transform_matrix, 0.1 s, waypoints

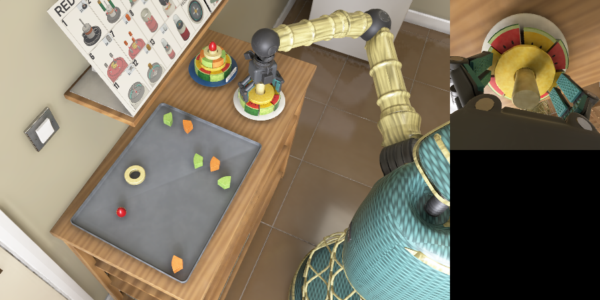R 567 -409 914, -1 -1 -100, -82 -57 1, 112. Camera 481 570 2036, 11 -53 -84, -97 -22 1
matrix: 0.565 -0.825 -0.011 0.567 -0.825 -0.565 -0.010 -0.409 0.002 0.014 -1.000 0.914; gripper: 0.112

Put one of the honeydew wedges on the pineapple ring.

matrix: 0.565 -0.825 -0.010 0.566 -0.825 -0.565 -0.010 -0.408 0.003 0.014 -1.000 0.924
